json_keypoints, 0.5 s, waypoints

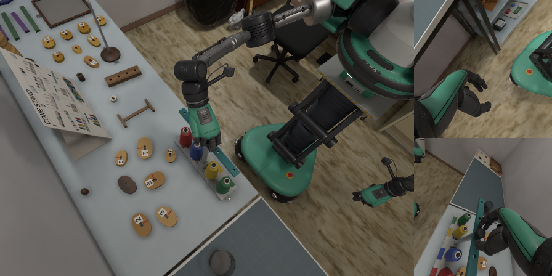R 615 -154 1059, -1 0 -100, 24 97 0, 32, tips 15 23 124, 24 70 126, 6 71 125, -10 40 66, -21 39 60. L 118 364 716, -33 8 -94, -91 24 33, 30, tips 15 -24 124, 24 -69 125, 7 -69 126, -10 -40 66, -22 -39 59. Base. Camera 835 40 1698, -31 -28 -91, -78 62 7
{"right": {"points": [616.2, -154.3, 1178.6, 609.1, -179.6, 1058.7, 621.8, -129.1, 1058.6], "thumb": [14.6, 23.3, 124.2], "index": [24.4, 70.5, 125.8], "middle": [6.2, 70.5, 124.9], "ring": [-9.9, 40.0, 66.0], "little": [-21.1, 39.0, 59.6]}, "left": {"points": [156.9, 354.9, 829.5, 94.9, 370.1, 724.9, 140.7, 357.7, 708.0], "thumb": [15.0, -23.9, 124.4], "index": [23.9, -69.3, 125.4], "middle": [6.6, -69.3, 125.5], "ring": [-9.8, -40.5, 66.2], "little": [-21.7, -39.3, 59.2]}, "base": [0.0, 0.0, 0.000]}

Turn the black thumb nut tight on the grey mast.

{"right": {"points": [616.2, -154.0, 1177.9, 607.2, -172.8, 1057.9, 623.5, -135.4, 1057.8], "thumb": [14.7, 29.5, 124.3], "index": [23.4, 63.5, 124.8], "middle": [6.1, 64.8, 124.9], "ring": [-9.9, 40.7, 65.7], "little": [-21.5, 39.6, 58.7]}, "left": {"points": [157.2, 355.2, 829.3, 94.9, 370.4, 724.8, 141.2, 358.0, 707.8], "thumb": [14.8, -24.0, 124.4], "middle": [6.6, -69.4, 125.5], "ring": [-9.8, -40.5, 65.9], "little": [-21.5, -39.3, 59.3]}, "base": [0.1, -0.2, 0.000]}
